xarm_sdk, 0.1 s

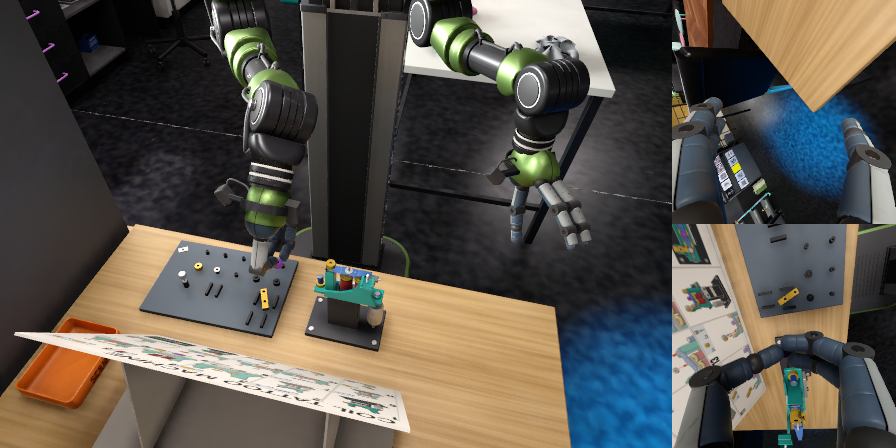R 540 -14 990, 5 0 -100, -99 10 -5, 1, tips 0 -9 129, 12 6 129, -12 11 132. L 413 403 1009, 61 33 -72, -63 -34 -70, 126, tips 0 75 145, 12 -74 147, -12 -74 147. Base. Camera 952 165 1533, -68 -13 -72, -20 98 1
right.set_servo_cartesian([539.7, -14.1, 990.4, -177.1, 0.2, -95.9])
right.set_gripper_position(4)
right.move_thumb(0.0, -9.3, 129.4)
right.move_index(11.5, 5.7, 128.7)
right.move_middle(-11.5, 11.1, 132.0)
left.set_servo_cartesian([412.8, 403.3, 1008.7, -136.0, 0.2, -61.4])
left.set_gripper_position(850)
left.move_thumb(0.0, 75.2, 145.4)
left.move_index(11.5, -74.0, 146.5)
left.move_middle(-11.5, -74.0, 146.5)
base.move(0.0, 0.0, 0.0)

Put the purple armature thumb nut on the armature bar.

right.set_servo_cartesian([540.5, 50.4, 1033.4, -177.6, 0.1, -103.1])
right.set_gripper_position(0)
right.move_thumb(0.0, -6.0, 127.2)
right.move_index(11.5, 5.8, 128.6)
right.move_middle(-11.5, 5.4, 128.6)
left.set_servo_cartesian([412.8, 403.5, 1008.6, -136.0, 0.2, -61.4])
left.move_index(11.5, -74.1, 146.5)
left.move_middle(-11.5, -74.1, 146.5)
base.move(0.0, -0.1, 0.0)
